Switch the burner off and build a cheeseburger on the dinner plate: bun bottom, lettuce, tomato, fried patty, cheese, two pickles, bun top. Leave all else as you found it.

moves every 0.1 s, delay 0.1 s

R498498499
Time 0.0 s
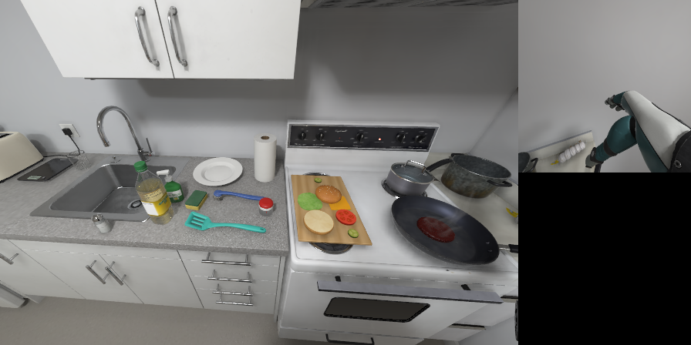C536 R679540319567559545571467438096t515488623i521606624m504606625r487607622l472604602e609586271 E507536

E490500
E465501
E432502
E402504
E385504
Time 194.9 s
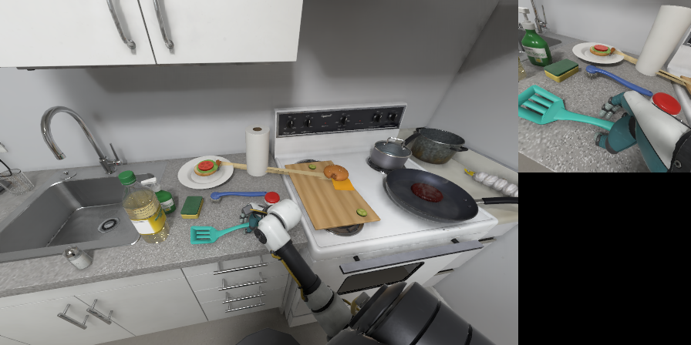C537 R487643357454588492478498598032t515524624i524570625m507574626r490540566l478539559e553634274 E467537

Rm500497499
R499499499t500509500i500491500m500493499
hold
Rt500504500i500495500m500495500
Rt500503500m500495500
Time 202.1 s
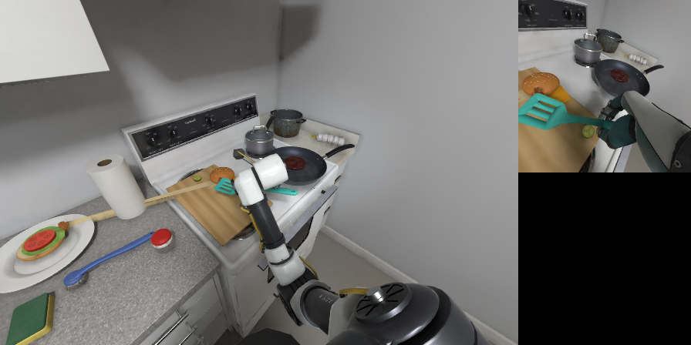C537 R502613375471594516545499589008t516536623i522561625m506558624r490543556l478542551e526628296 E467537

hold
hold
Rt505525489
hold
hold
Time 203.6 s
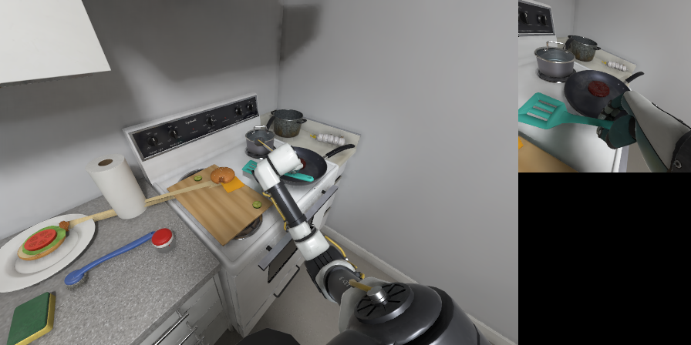C537 R523613401482593533563486576008t515536623i522561625m506558624r490543556l478542551e545620308 E467537

R547489520495513495500
R551488511490513494500
R552486503488513494500t504524490m500493497
R552486498487513495500
R549486494486512497500
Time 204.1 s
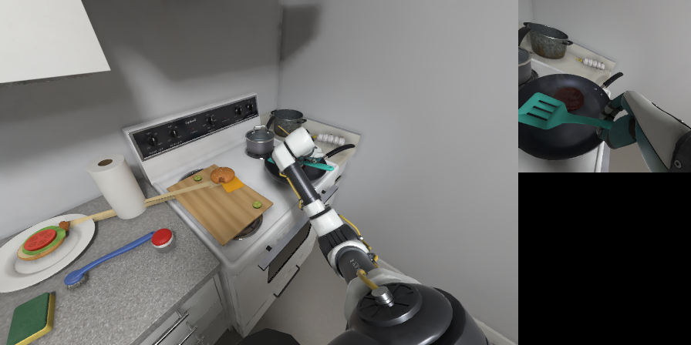C537 R548609411496597526577486563008t515536623i522561625m506558624r490543556l478542551e553609317 E467537

R546488491486512498500
R541493489488511499500
R534500488490509499500
R524509490492506500500
R514516493495504500500
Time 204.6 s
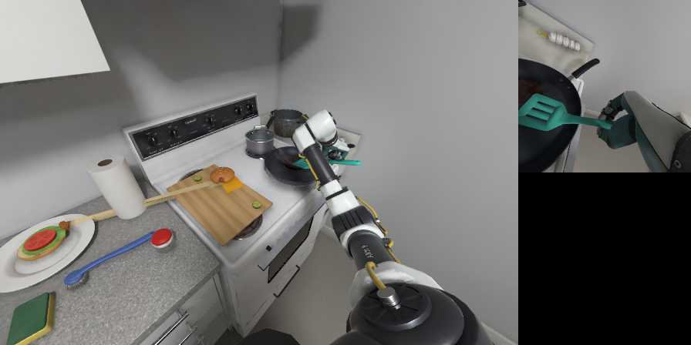C537 R570606406502600504587496548008t514536623i522560625m506558624r490543556l478542551e561599323 E467537

R506518495
R502514497
R500507498
R499501499500500500500
hold
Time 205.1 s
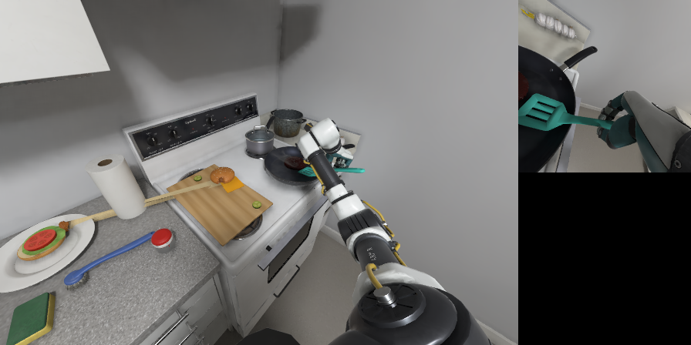C537 R574614404502600499589499545008t514536623i522560625m506558624r490543556l478542551e564600320 E467537

hold
R500497498
R500499499499501500500
R499501501498502501500
R499504504497503501500
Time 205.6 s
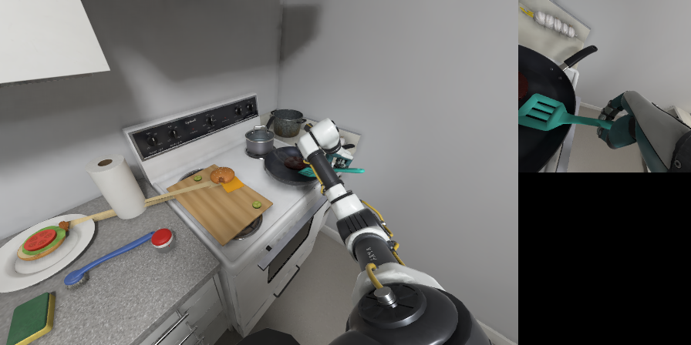C537 R574615405502600498590499545008t514536623i522560625m506558624r490543556l478542551e563600321 E467537

R499506506497502502500
R499507506498501502500
R498507505500501502500t503524490
R497507505503500502500
R495507506505500502500
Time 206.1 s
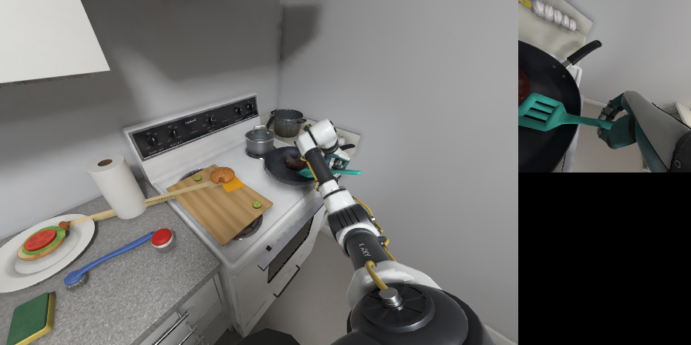C537 R574619408498600495591504542008t513536623i522560625m506558624r490543556l478542551e558599324 E467537

R494506507505500502500
R493507508505500503500
R493506510505500503500
R492505511504500503500t506517494i499485494m500496498r499501499
R491503511503500502500t506515495m500497498
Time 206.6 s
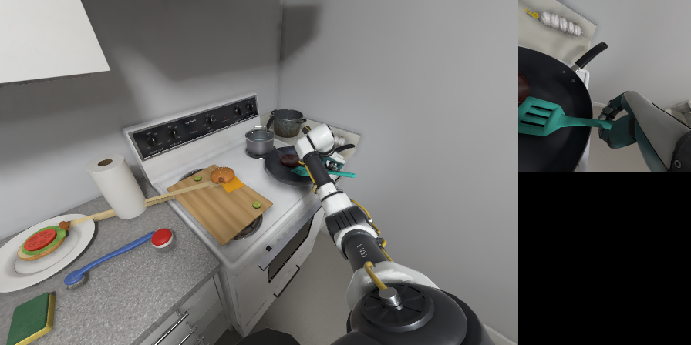C537 R571623413494600503591504542007t512536623i522560625m506558624r490543556l478542551e557600324 E467537

R491502510503499501500t507517494m500496498
R494501507t506516494m500497498
R496499503
R499498500501500500500
R500498498
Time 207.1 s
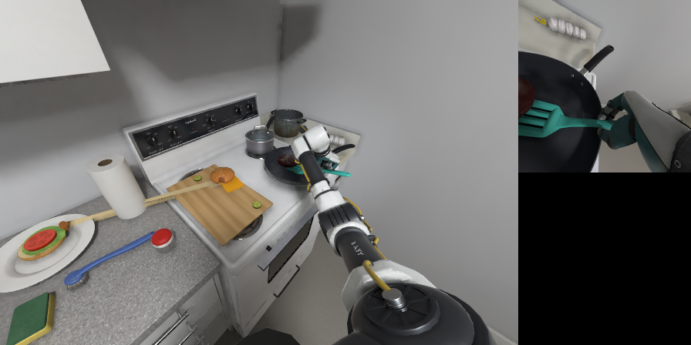C537 R568625418492599506590505543008t512536623i523559625m506559624r489544556l478542551e552599325 E467537

hold
R499497498500501500500
R496499499500503500500t507516494
R492500499500505501500
R488501501500506502500
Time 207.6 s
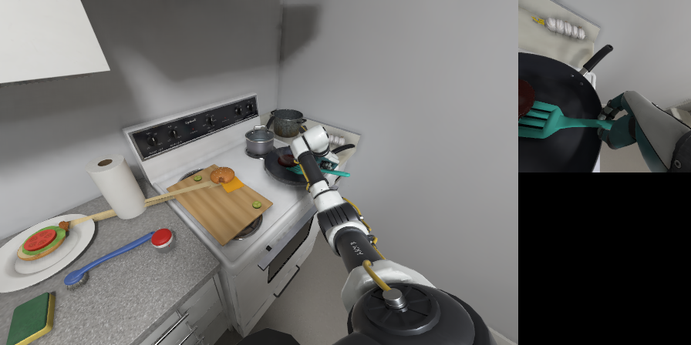C537 R567625418491599507591505541008t512536623i523559625m506559624r489543556l478542551e551599326 E467537

R486500504500507502500
R486501508500507502500
R486501510501505501500
R487501513502503501500
R489501514502502501500
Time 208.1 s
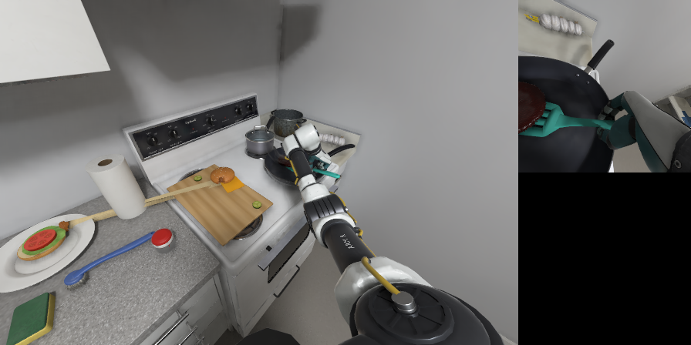C537 R560627422489599508595508531008t513535623i523559625m506558624r489543556l478542551e542595329 E467537

R491501515503501501500t508517494
R491501514503501501500
R492500512t508520493i498484494m500495498
R492499510501500501500t508523491i498483493m500494497
R493499505t508525489i497482492m500492496
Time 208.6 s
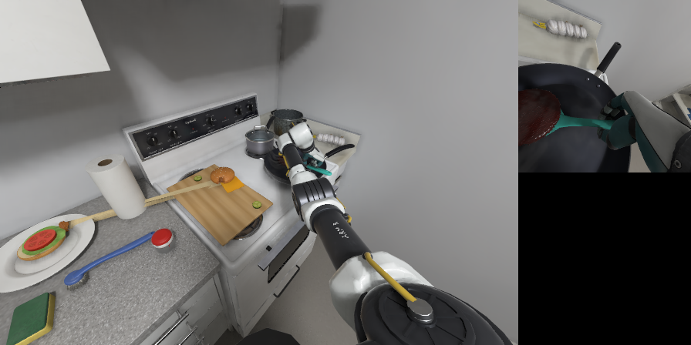C537 R556628430487598512595509529008t513536623i523559625m506558624r489543556l478542551e534585335 E467537

hold
R499498498t508526490i496480492
Rt508526489m499493497
hold
R501498496501500500500
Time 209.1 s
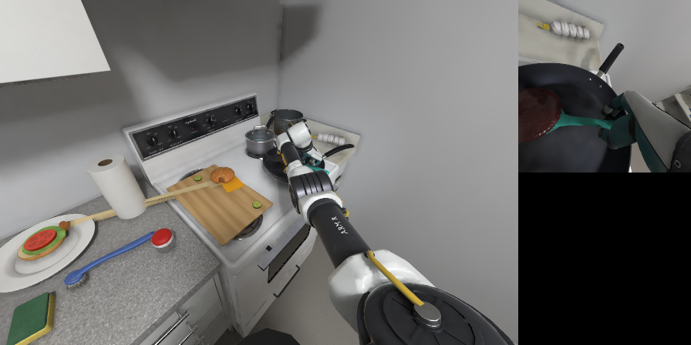C537 R555629431487598512595509530007t514536623i522559625m506557624r489543556l478542551e531580336 E467537

R502498494501500501500
R505498492501500502500
R508498489502500503500
R510497485503499503500t508525490m500494497
R511496483503498504500
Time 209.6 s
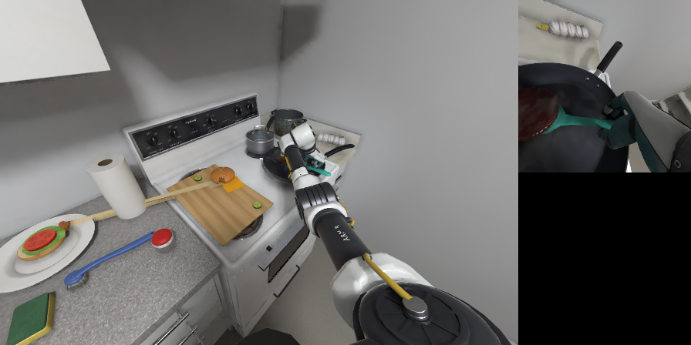C538 R557629429484598515595511530007t514536623i522560625m506556624r489543556l478542551e536588333 E467537

R511494483503497504500
R511492482504497503500t507523490m500495497
R510491483504497503500
R509491484503498503500t507521491i498480491m500496498
R507491488502498502500t507521492
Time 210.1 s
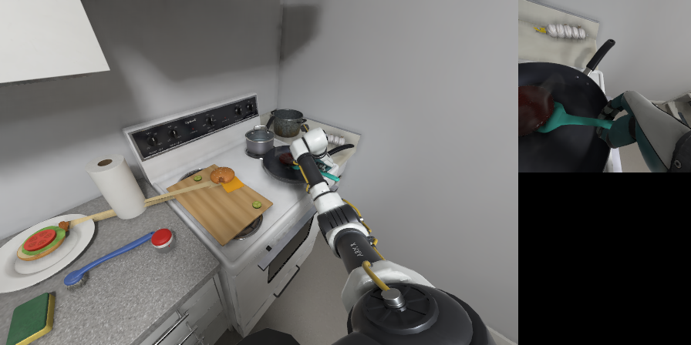C538 R562627421478596519592514535007t515536624i522560626m506557624r489543556l478542551e552600325 E467537

R505493491502498501500
R503494495i496481492
R501496497
hold
hold
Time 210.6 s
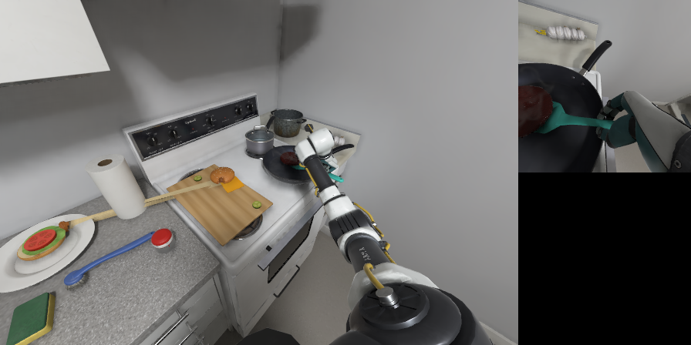C537 R564625418477595520592514537007t515536624i524559625m506557624r489543556l478542551e559601322 E467537

Rt506521492i496482492m500497499
hold
R501497498501500501500
hold
hold
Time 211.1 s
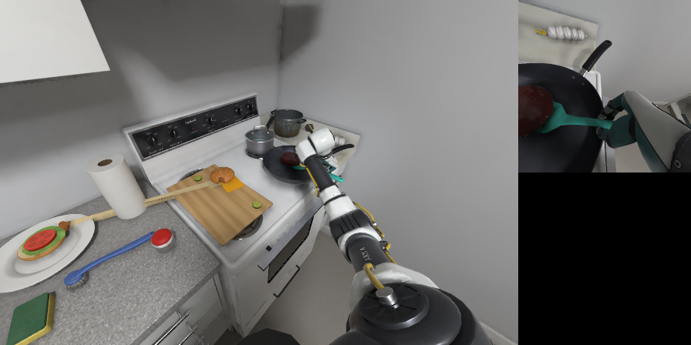C537 R564625418476595520592515537007t515536624i522560625m506557624r489543556l478542551e559601321 E467537

hold
R500496498501500501500
R501495498502500502500
R503494497503499503500
R503494497503498505500
R503492497504498506500
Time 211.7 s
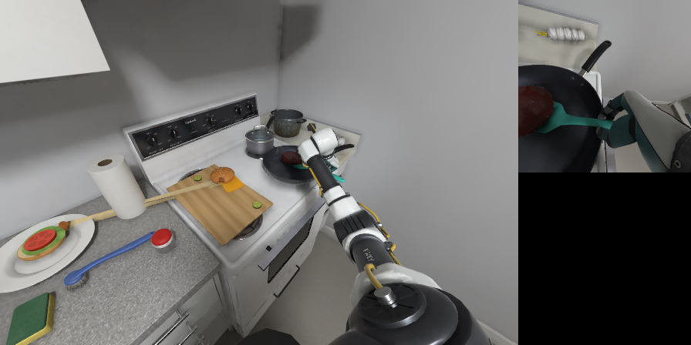C538 R565625418474594521591517538007t515536624i522560625m506557624r489543556l478542551e562601321 E467537

R503492497504497507500
R503492497505497506500
R502492497506497505500
R501492497506498505500
R500492497505498504500
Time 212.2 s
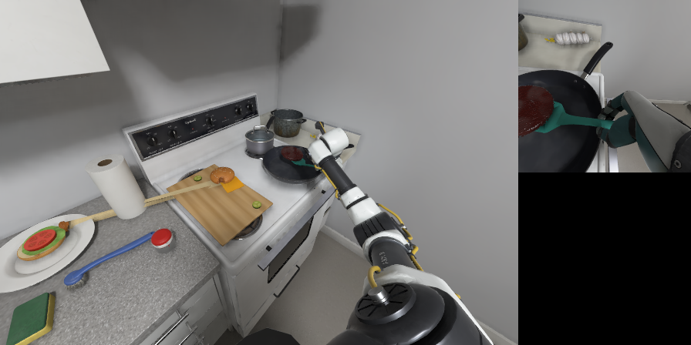C537 R566622418464589527587522544007t515536624i522560625m506557624r489543556l478542551e573599317 E467537

R499494498504499503500
R499495498503499502500
hold
hold
Rt505520492
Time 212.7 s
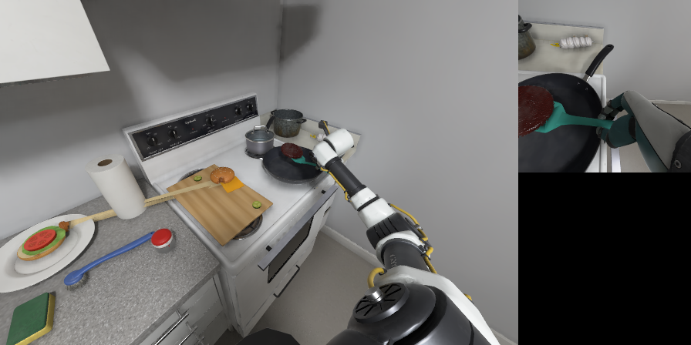C537 R566620417461587530586523546007t515536624i522560625m506557624r489543556l478542551e579596314 E467537

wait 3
R495497496501498501500
R491496492500497500500
R486494488500496500500
R482493485500494500500
R478492482500492499500
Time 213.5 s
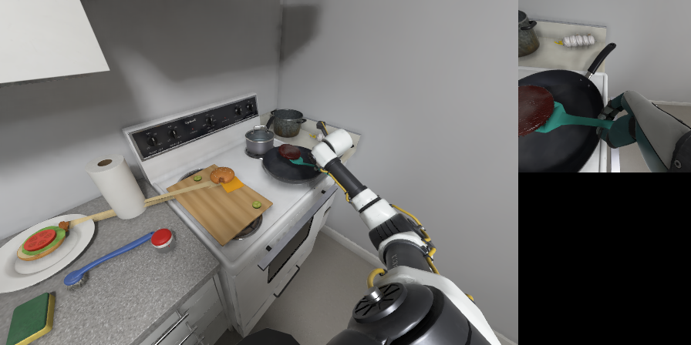C537 R563620415460587528584523549007t515536624i522560625m506557624r489543556l478542551e581596313 E467537

R474492480500491499500
R470492477499490499500
R467491475499489499500
R465491474499488499500
R465491474499488499500
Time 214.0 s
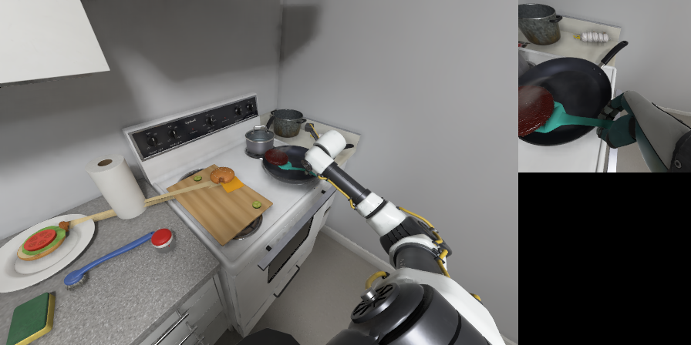C537 R549617404459589520576522561007t515536624i522560625m506557624r489543556l478542551e585595310 E467537

R465491475499489499500
R465491475499489499500
R468491477499490499500
R471492479499490500500
R474493482499491500500
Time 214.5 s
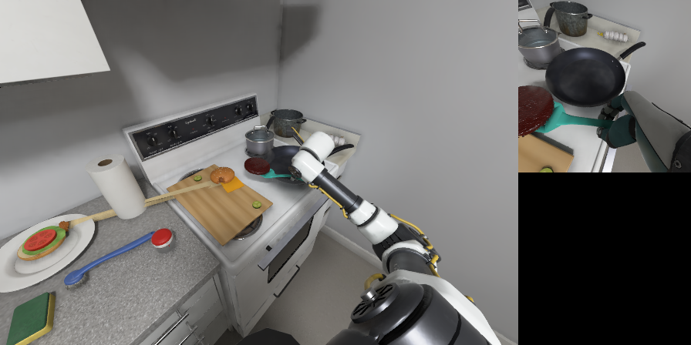C537 R533614391459591510564521574007t515536624i522560625m506557624r489543556l478542551e581601309 E467537

R477493484499493500500
R480495486499494500500
R482495488500495500500
R486495490500496500500
R489495492500496500500
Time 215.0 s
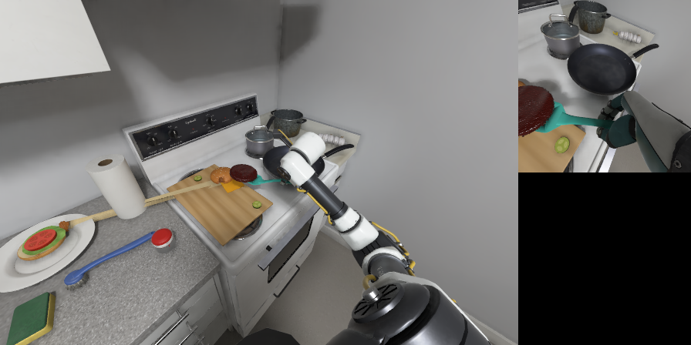C537 R522612383459591503554522581007t515536624i522560625m506557624r489543556l478542551e571608309 E467537

R493497495
hold
R498498499500500501500
hold
R499497499
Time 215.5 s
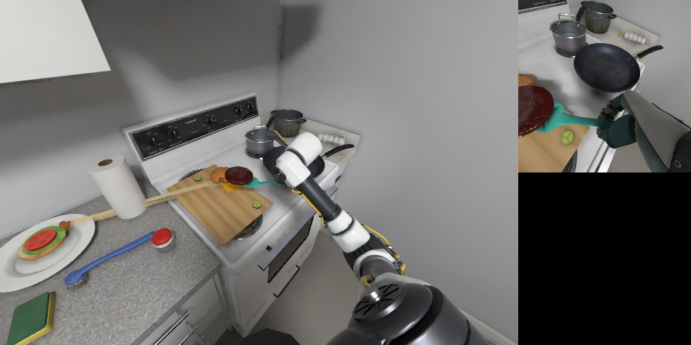C537 R520611381460592501551522583007t515536624i522560625m506557624r489543556l478542551e568611310 E467537

hold
B500501503
B499503512
B497505524
B496508537
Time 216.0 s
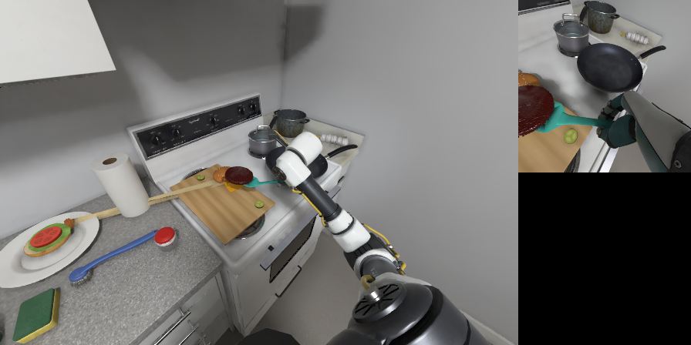C537 R520611381459591500551522583007t515536624i522560625m506557624r489543556l478542551e567610310 E467537

B495510548
B493513558
Rt504520492 B492514565
B492515571
B492516573
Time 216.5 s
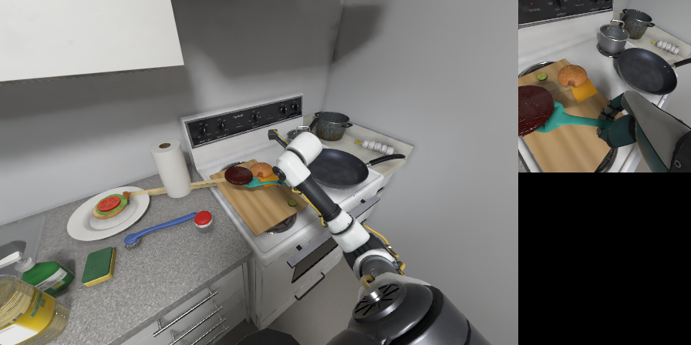C537 R520611381460591500551522583007t514536624i522560625m506557624r489543556l478542551e570611309 E467537

B491516575
B491516573
B492515571
B493514565
B494512556
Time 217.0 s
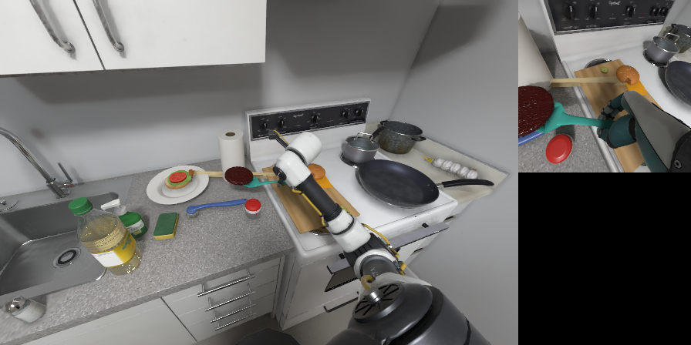C537 R520611381460591500551522583007t514536624i522560625m506557624r489543556l478542551e568610310 E467537

B495510546
B496507534
B498505522
hold
hold
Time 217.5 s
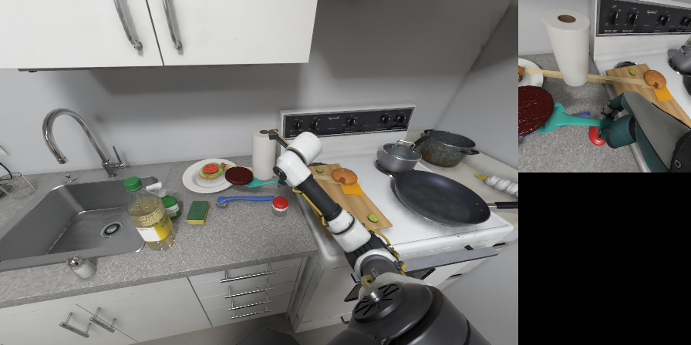C537 R520611381460591500551522583007t514536624i522560625m506557624r489543556l478542551e569610310 E467537

hold
hold
hold
hold
R495498501
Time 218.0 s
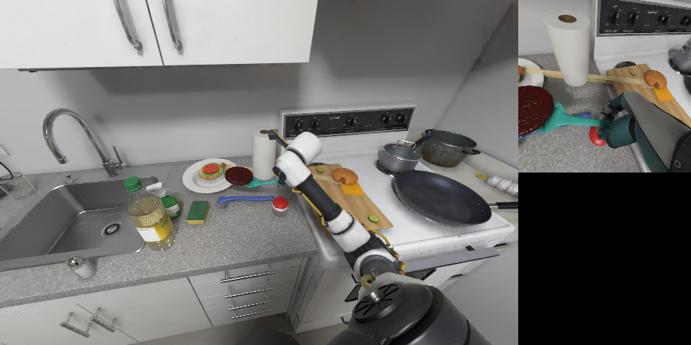C537 R520611381460591500551522583007t514536624i522560625m506557624r489543556l478542551e568610310 E467537

R491498503500501501500
R487498505
R483499507501502500500
R481499508501502500500
R478499509501502500500
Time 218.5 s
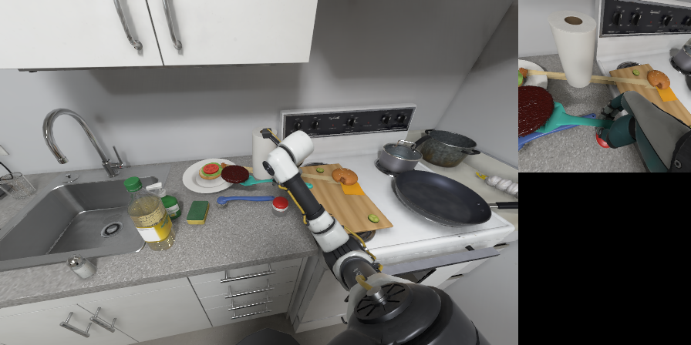C537 R514612384460591501553522582007t514536624i522560625m506557624r489543556l478542551e555615311 E467537

R475499511500503500500
R473500512500503500500
R470500515501504500500
R468501517501504500500
R467501518500505500500
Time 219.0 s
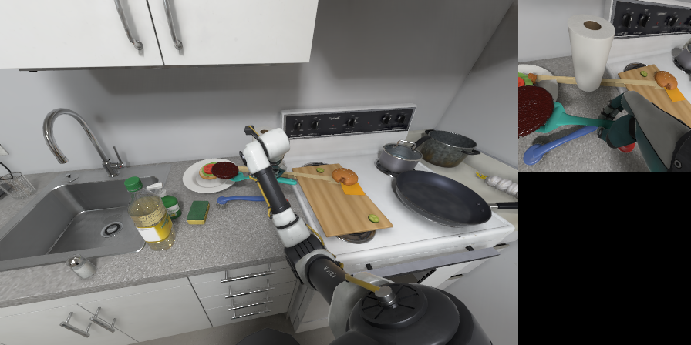C537 R503613390461592502557522579007t514536624i522560625m506557624r489543556l478542551e531616313 E467537

R468502519500505500500
R469502520501506500500
R470503521501507500500
R473502521501508500500
R474502521500508500500
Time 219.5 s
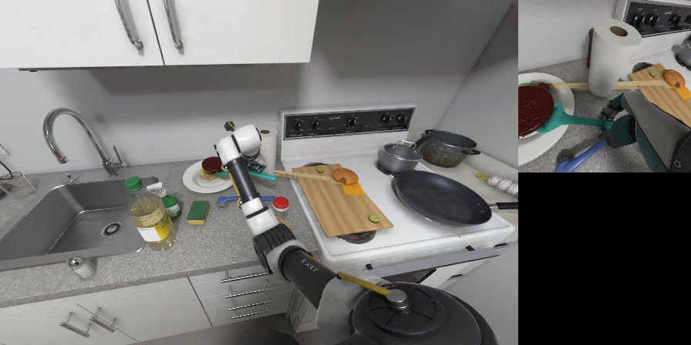C537 R486615402463593505565522572007t514536624i522560625m506557624r489543556l478542551e511609315 E467537

R477502520500507499500
R479502519499506497500
R482501516498503496500
R484499513497501495500
R488499509497500495500
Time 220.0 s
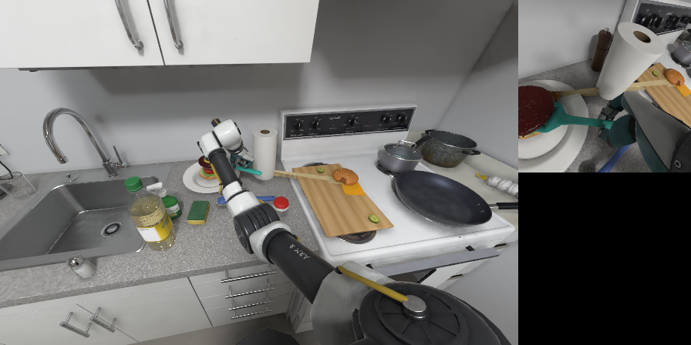C537 R475618412469595505573521565007t514536624i522560625m506557624r489543556l478542551e499595320 E467537

R491499506497500495500
R494501503497500496500
R495501502498500496500
R497501500498500497500
R498500500499500498500
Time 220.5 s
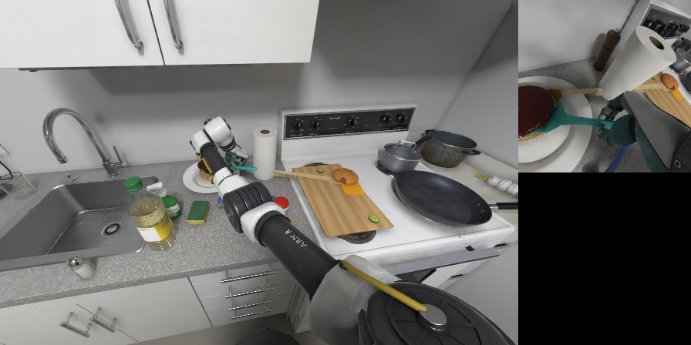C537 R472619415478597499575518564007t514536624i522560625m506557624r489543556l478542551e494581324 E467537

R499500499499500499500
R499499499500500499500
hold
R500497498
hold
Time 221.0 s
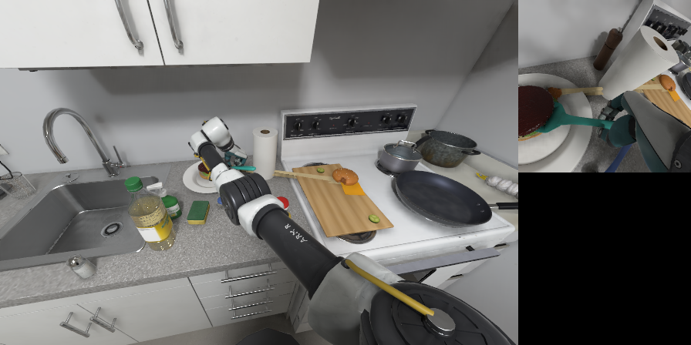C537 R471620415480598497575517564007t514536624i522560625m506557624r489543556l478542551e493575325 E467537

hold
hold
R500498498500500500500
R501499498
R501500498
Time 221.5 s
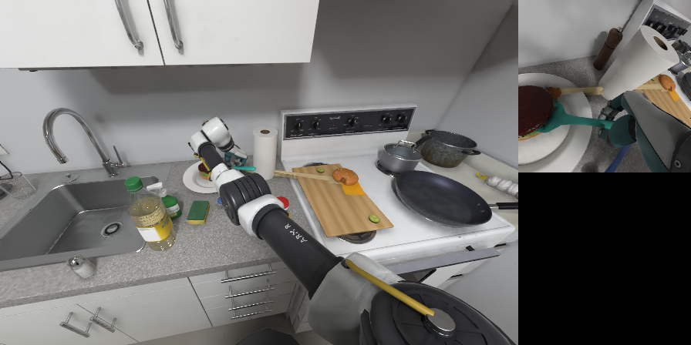C537 R471621415481598497575517564007t514536624i522560625m506557624r489543556l478542551e492575325 E467537

R502501497500500500500
R502499497500500499500
R502497496499500498500
R503495495498500498500
R505493494498500497500
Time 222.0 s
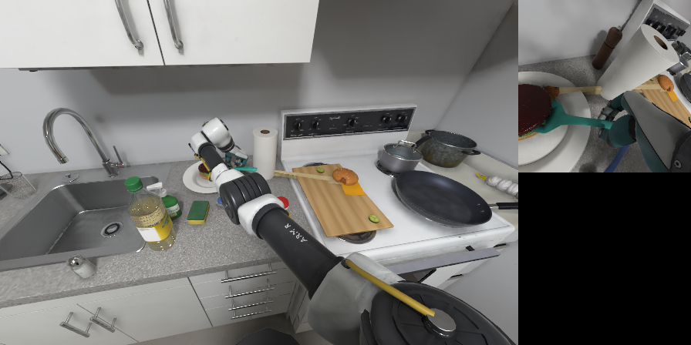C537 R472621415483598495576516563007t514536624i522560625m506557624r489543556l478542551e492575325 E467537

R507492493498500497500
R507492492497500497500
R505494494498500497500t506521492
hold
hold
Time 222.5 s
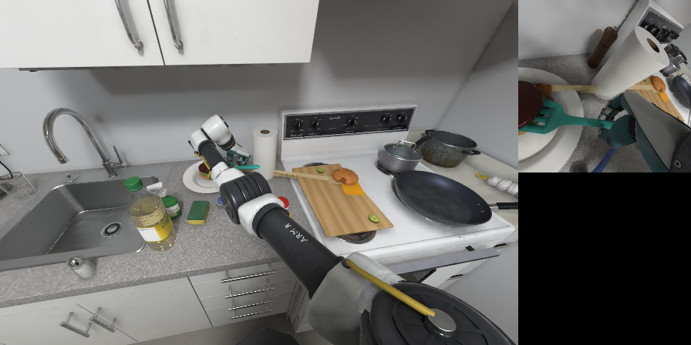C537 R475619413487599492576515563007t514536624i522559625m506557624r489543556l478542551e493575325 E467537

hold
hold
R500498497
hold
hold
R500498497
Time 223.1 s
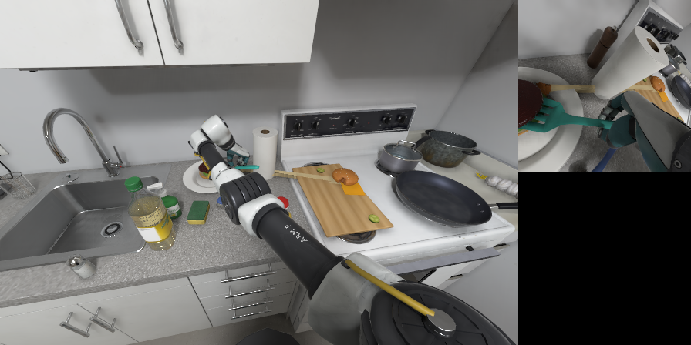C537 R475619412488599492576515563007t514536624i522560625m506557624r489543556l478542551e492575325 E467537

hold
hold
hold
R502496496499500500500
R505494494499500499500
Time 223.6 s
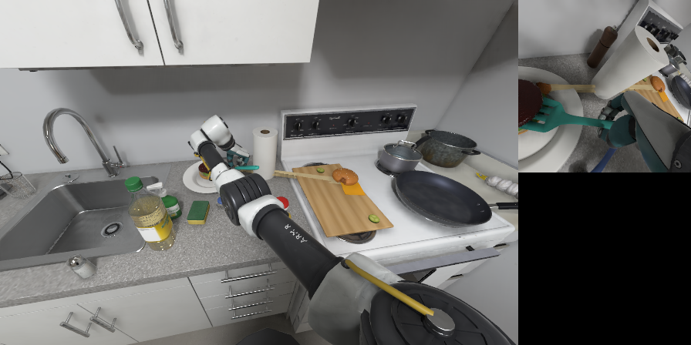C537 R475619412488599492576515563007t514536624i522560625m506557624r489543556l478542551e493575325 E467537

R508494493
R510495491
R513496488499500499500
R514497487
R516498486500500501500
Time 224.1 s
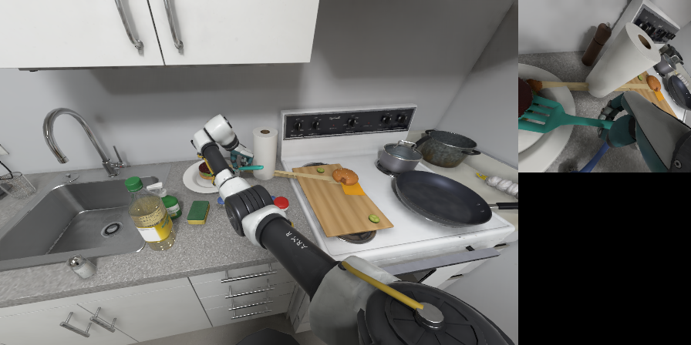C537 R480617408489599491577514563007t514536624i522560625m506557624r489543556l478542551e495583324 E467537

R518498484501500502500
R521496483502500501500t506520492i498483493
R523494483502499501500
R520497486506496503500
R516502489511493505500
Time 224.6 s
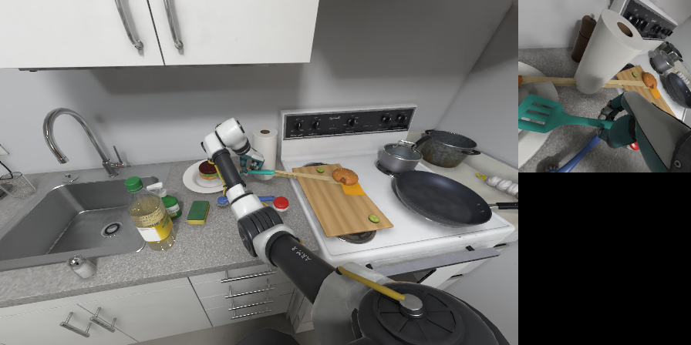C537 R490616402486599494576514564007t514536624i523560625m506557624r489543556l478542551e501598320 E467537

R509506492514491506500
R503506494515490506500
R498503494515490507500
R497500490514489508500
R498495480511486508500
